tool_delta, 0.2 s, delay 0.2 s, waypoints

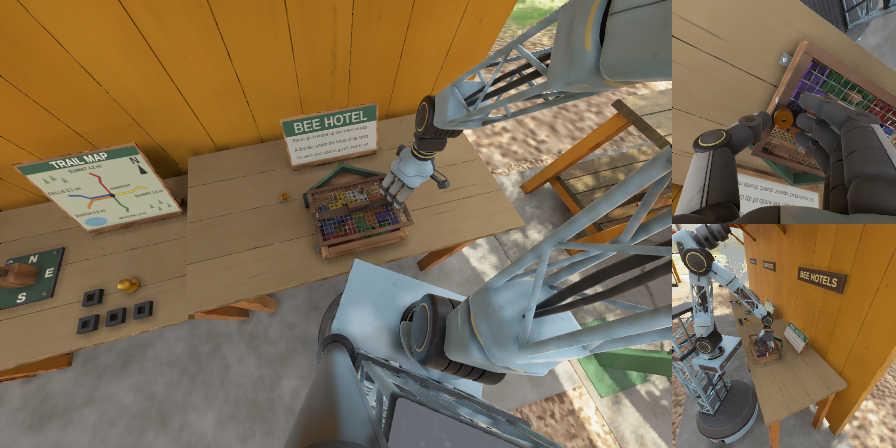R 207 611 388, -5 100 -4, -78 -6 -63, 34, tips 0 -29 176, 30 28 178, 0 28 179, -30 28 178. Base. Camera 760, 0 91 41, 100 0 0

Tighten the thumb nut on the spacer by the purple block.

R500500501501504422488t500506500i500494500m500492499r500494500 B500500500
